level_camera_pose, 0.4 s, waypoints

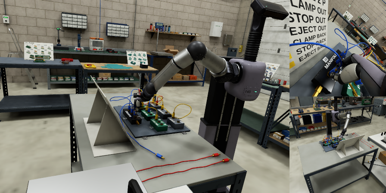R -19 428 1102, -17 98 -6, -38 -1 92, 2, tips 14 30 104, 14 50 105, 6 38 52, -8 36 47. Base. Camera 503, 2 29 96, 100 -8 0
R495607526483598494462499592002t500500500i500500500m500500500r500500500 B500500500

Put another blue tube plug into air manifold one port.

R495609526484598494462499592000t502523490i504477489
